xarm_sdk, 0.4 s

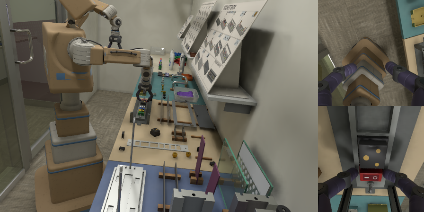R 481 -39 36, 15 25 -96, -86 50 0, 39, tips 0 -28 145, 0 27 146. L 346 237 282, 0 0 -100, 71 -70 0, 45, tips 0 31 146, 0 -31 146. Base. Camera -169 -1300 627, 48 78 -40, 87 -48 12
right.set_servo_cartesian([480.8, -39.4, 35.6, 179.9, 16.9, -120.4])
right.set_gripper_position(260)
right.move_thumb(0.0, -28.5, 145.4)
right.move_index(0.0, 26.8, 145.7)
left.set_servo_cartesian([346.0, 236.6, 282.3, 179.7, 0.0, 45.4])
left.set_gripper_position(306)
left.move_thumb(0.0, 31.3, 145.9)
left.move_index(0.0, -30.7, 146.5)
base.move(0.0, 0.0, 0.0)

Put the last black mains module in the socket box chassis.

right.set_servo_cartesian([480.0, -40.6, 56.4, 179.9, 17.0, -120.3])
right.set_gripper_position(270)
right.move_thumb(0.0, -29.1, 145.9)
right.move_index(0.0, 28.1, 145.6)
left.set_servo_cartesian([346.2, 236.8, 282.2, 179.7, -0.1, 45.4])
left.set_gripper_position(305)
left.move_thumb(0.0, 31.4, 145.9)
left.move_index(0.0, -31.2, 146.5)
base.move(0.2, 0.2, 0.0)
